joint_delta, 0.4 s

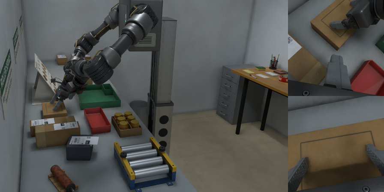R joints 48 17 -95 80 -20 -55 -76, 552 -60 868, 57 10 -81, 18 -98 0, 110. L joints 51 38 -88 115 -36 -42 -98, 445 91 975, 36 -45 -81, -78 -62 0, 0. Torso joints 946. Base. Camera 423 1664 1570, -23 -91 -35, -97 24 4

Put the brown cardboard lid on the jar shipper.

R502506523525463483512501 L494478508490494448559500 B500500500
